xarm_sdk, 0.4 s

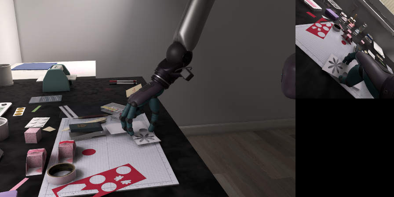R 481 221 22, 0 6 -100, 55 83 5, 47, tips 14 21 124, 24 82 125, 6 84 125, -10 43 56, -22 42 51. Camera 45 820 344, 55 -78 -30, -82 -57 0
arm.set_servo_cartesian([481.2, 221.4, 22.3, 177.3, -1.9, 146.4])
arm.set_gripper_position(414)
arm.move_thumb(14.3, 21.2, 124.1)
arm.move_index(23.5, 81.9, 125.1)
arm.move_middle(6.3, 83.9, 124.9)
arm.move_ring(-10.0, 43.5, 55.7)
arm.move_little(-22.2, 42.0, 51.1)

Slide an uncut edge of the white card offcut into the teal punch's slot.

arm.set_servo_cartesian([488.1, 233.7, 18.6, 176.9, -2.0, 146.4])
arm.set_gripper_position(284)
arm.move_thumb(15.6, 29.2, 122.9)
arm.move_index(22.9, 76.0, 124.7)
arm.move_middle(6.2, 82.0, 124.8)
arm.move_ring(-10.1, 43.7, 55.4)
arm.move_little(-21.8, 42.1, 51.2)
